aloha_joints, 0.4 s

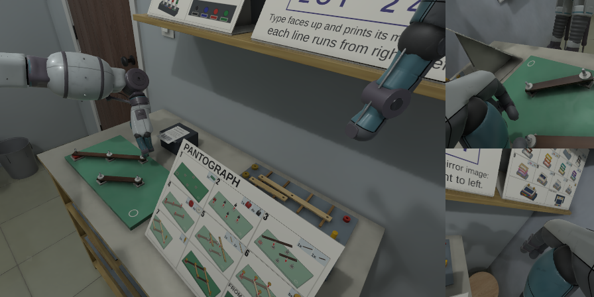R joints 149 38 -81 117 -91 115 -78, 590 -99 522, 0 -1 -100, 87 -50 0, 119, tips 21 -14 152, 30 130 154, 6 130 155. L joints 109 87 -97 87 129 -83 -105, 519 606 66, -1 -3 -100, 12 99 -3, 18, tips 24 -31 134, 25 -85 135, 9 -54 92. Torso joints 433. Base. Camera 334 -136 609, 48 66 -58, 83 -56 6
[1.905, 1.521, -1.694, 1.517, 2.258, -1.441, -1.838, 0.15, 0.024, -0.031, 0.134, 0.025, -0.085, 0.135, 0.009, -0.054, 0.092, 2.600, 0.665, -1.415, 2.034, -1.597, 2.009, -1.363, 1.00, 0.021, -0.014, 0.152, 0.030, 0.130, 0.154, 0.006, 0.130, 0.155, 0.433, 0.000, 0.000, 0.000]

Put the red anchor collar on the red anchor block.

[1.978, 1.447, -1.726, 1.607, 2.251, -1.305, -1.596, 0.16, 0.024, -0.031, 0.134, 0.025, -0.085, 0.135, 0.009, -0.054, 0.093, 2.595, 0.666, -1.418, 2.037, -1.599, 2.006, -1.361, 1.00, 0.021, -0.014, 0.152, 0.030, 0.130, 0.154, 0.006, 0.130, 0.155, 0.436, 0.000, 0.000, 0.000]
